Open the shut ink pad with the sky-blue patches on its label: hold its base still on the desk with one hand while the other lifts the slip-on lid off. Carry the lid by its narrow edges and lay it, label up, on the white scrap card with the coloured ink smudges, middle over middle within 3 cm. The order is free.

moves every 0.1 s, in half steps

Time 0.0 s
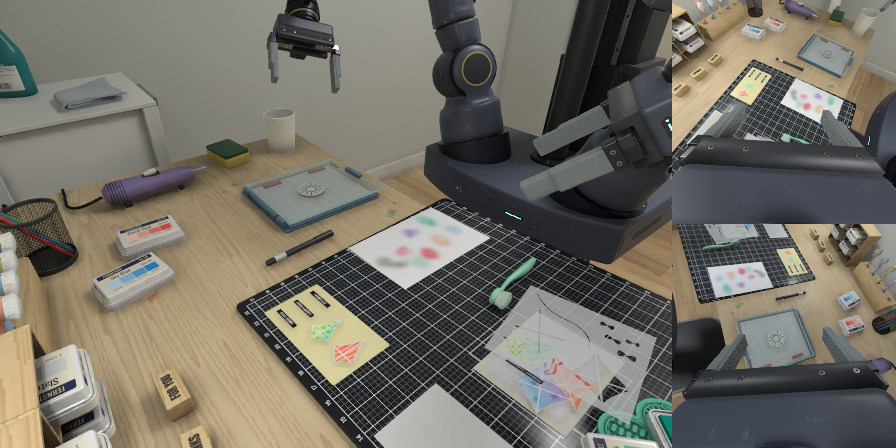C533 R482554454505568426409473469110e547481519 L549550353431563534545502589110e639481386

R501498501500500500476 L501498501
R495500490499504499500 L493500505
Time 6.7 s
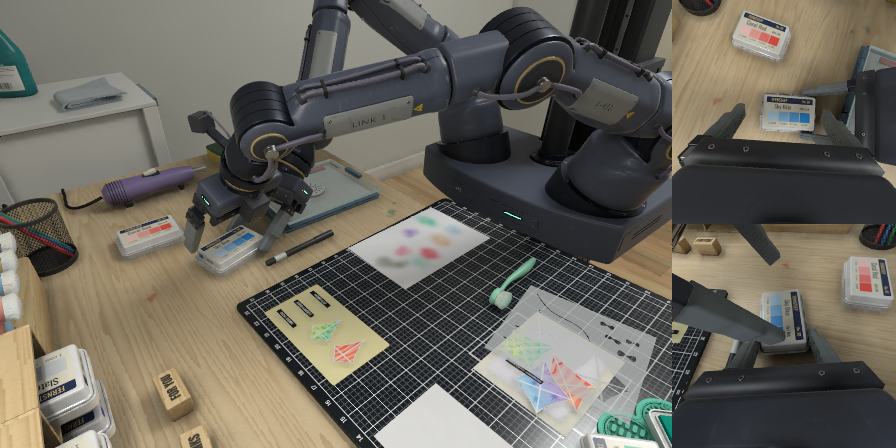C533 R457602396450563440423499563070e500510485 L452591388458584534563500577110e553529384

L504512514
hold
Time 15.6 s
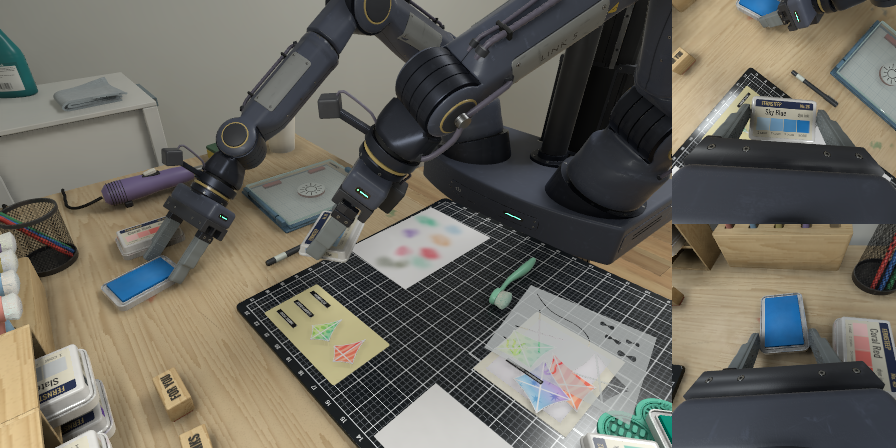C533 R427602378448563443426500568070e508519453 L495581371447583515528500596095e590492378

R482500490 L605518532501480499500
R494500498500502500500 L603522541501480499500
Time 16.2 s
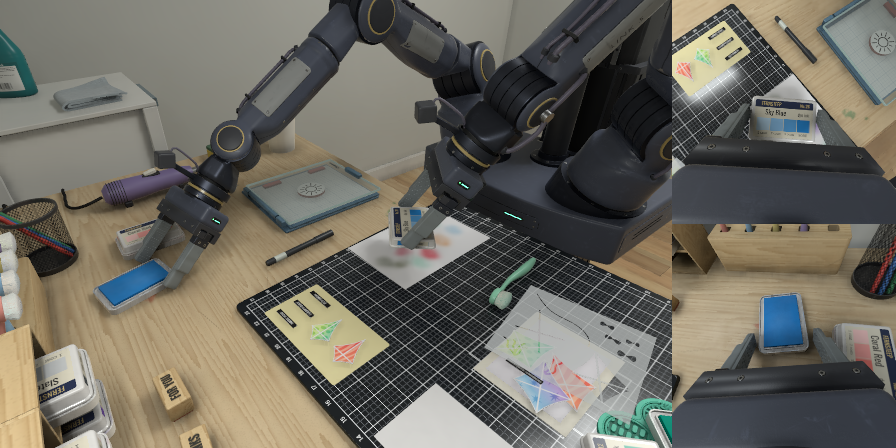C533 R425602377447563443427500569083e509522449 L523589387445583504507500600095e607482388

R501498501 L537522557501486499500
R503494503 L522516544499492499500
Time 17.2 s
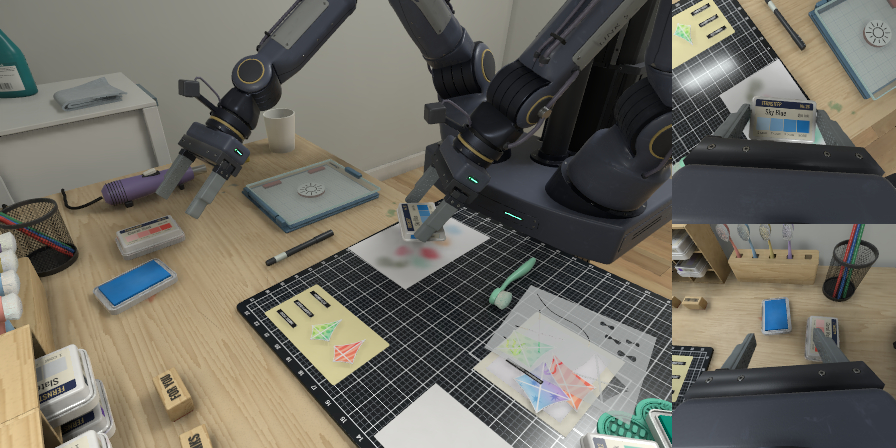C533 R434582392446563443427500569083e517500465 L527592395445584500501500600095e605479396

R506484532
hold
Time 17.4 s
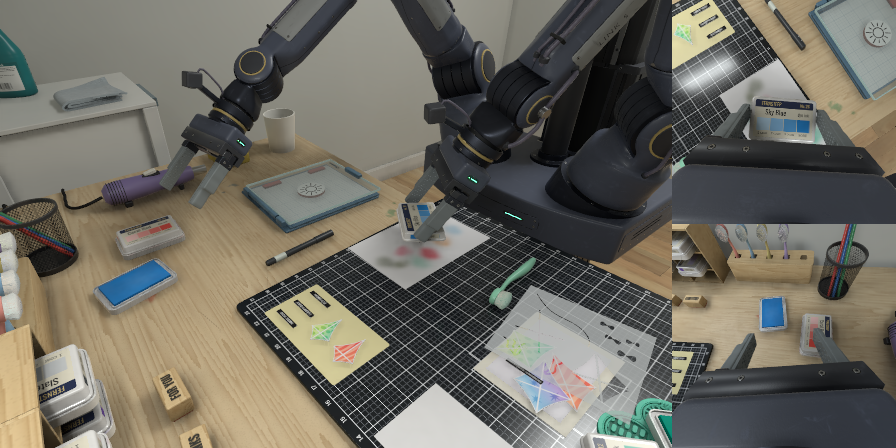C533 R434580396447563443427500569083e517498468 L527592395445584500501500600095e605480396

hold
hold
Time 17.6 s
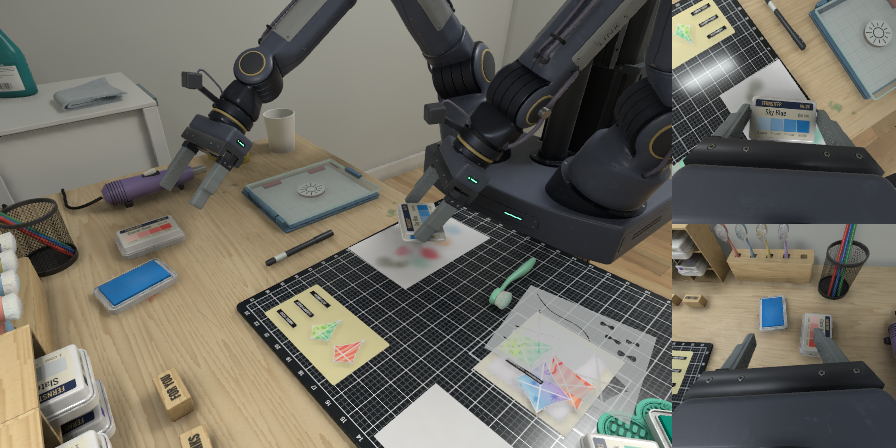C533 R434580396447563443427500569083e517498468 L527592395445584500501500600095e605480396

L503512497
L504526493
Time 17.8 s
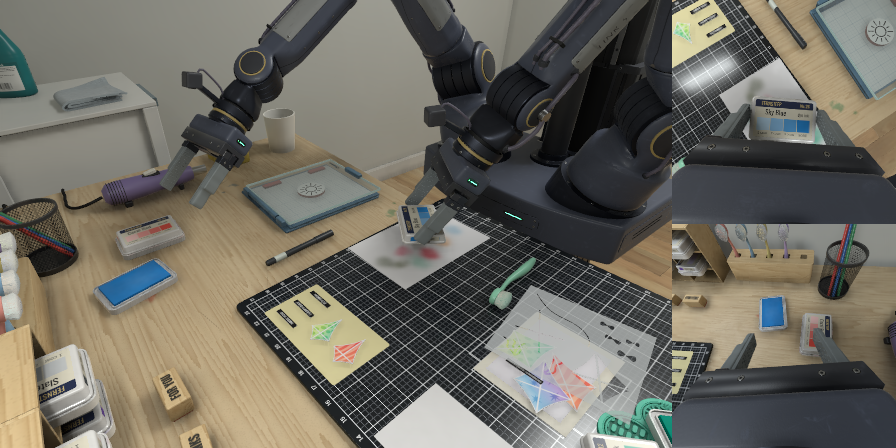C533 R434580396447563443427500569083e517498468 L527593394445584500501500600095e604480396

L504532493
L503530497
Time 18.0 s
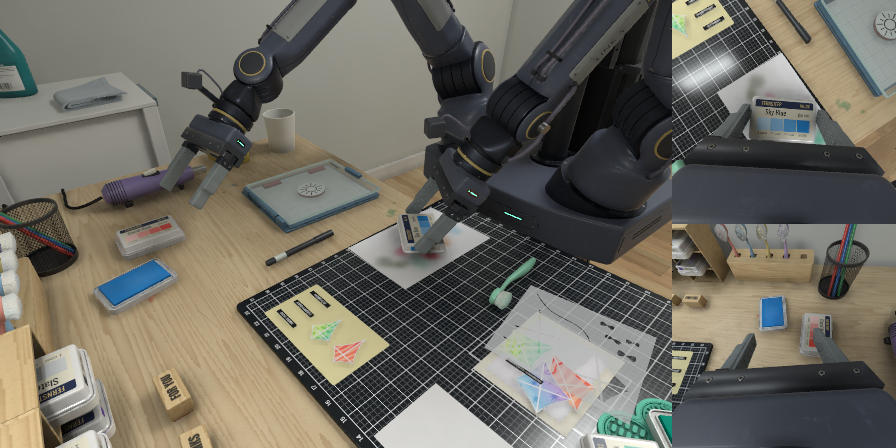C533 R434580396447563443427500569083e517498468 L527597393445584500501500600095e602481392

L503524500
L501518501
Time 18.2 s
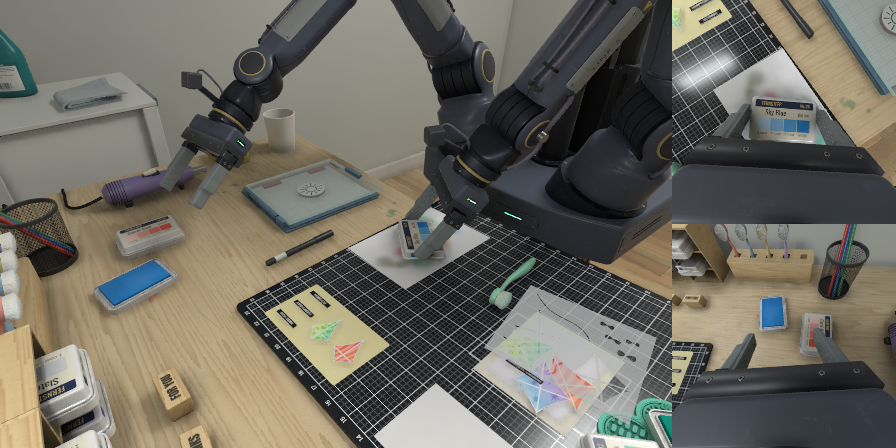C533 R434580396447563443427500569083e517498468 L527600393445584500501500600095e599483390

L501508501
hold
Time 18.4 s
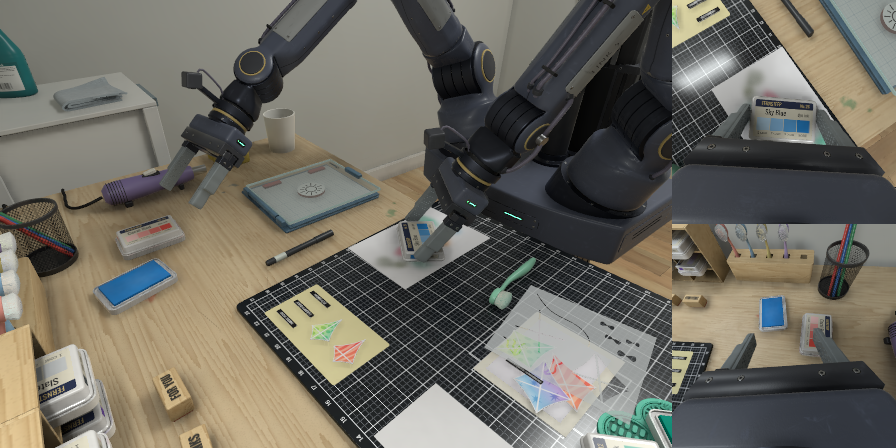C533 R434580396447563443427500569083e517498468 L527601393445583501501500600095e599484389

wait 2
L501502501500500500515
hold
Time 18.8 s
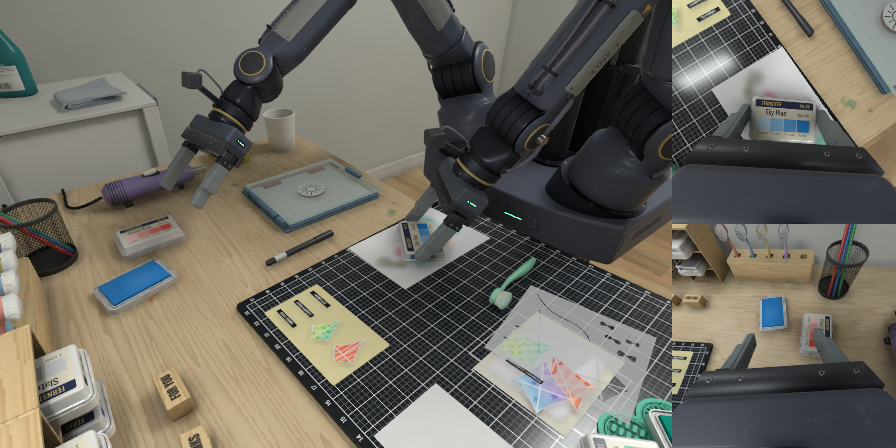C533 R434580396447563443427500569083e517498468 L527601393445583501501499600095e599484389

hold
hold
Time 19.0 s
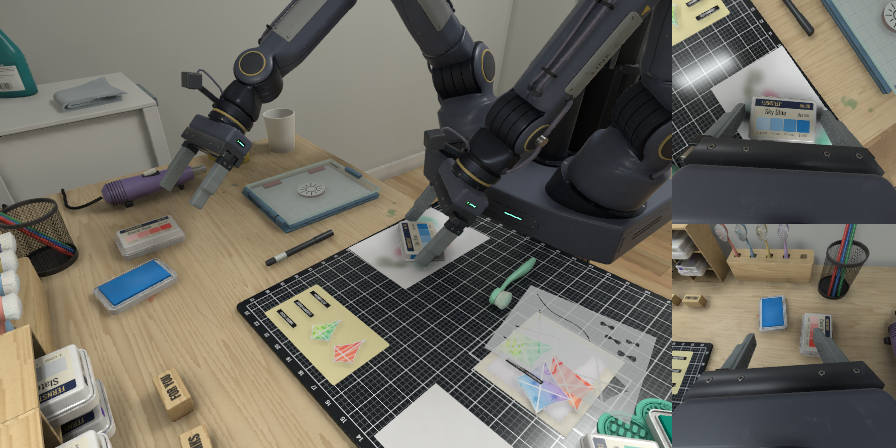C533 R434580396447563443427500569083e517498468 L527601393445584501501499600110e598484389

hold
hold
L501488501
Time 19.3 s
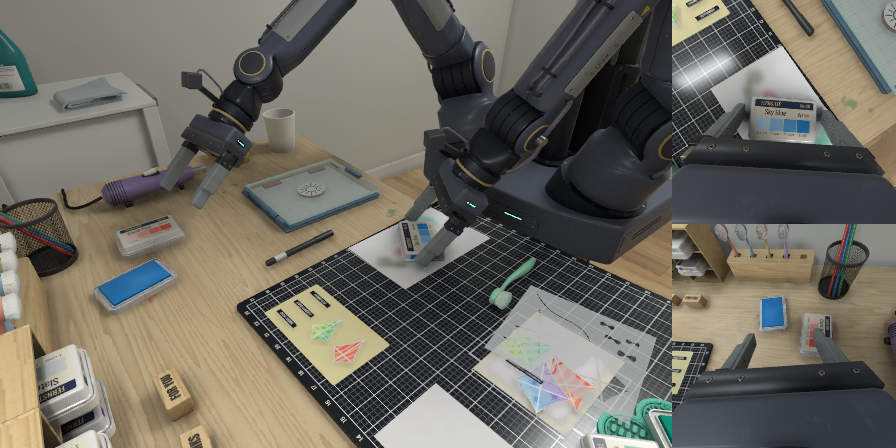C533 R434580396447563443427500569083e517498468 L527601393445584501501499600110e598484389

L503470500
L507450501
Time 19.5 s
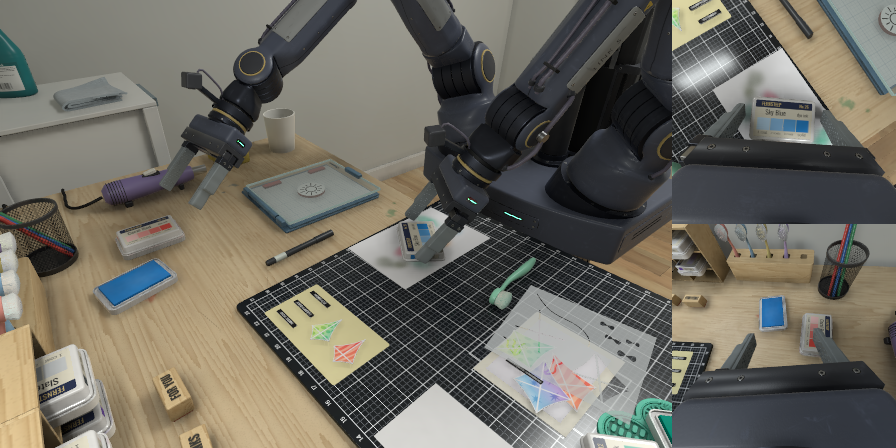C533 R434580396447563443427500569083e517498468 L527598393445584501501499600110e601482391

L516438501
L524432500
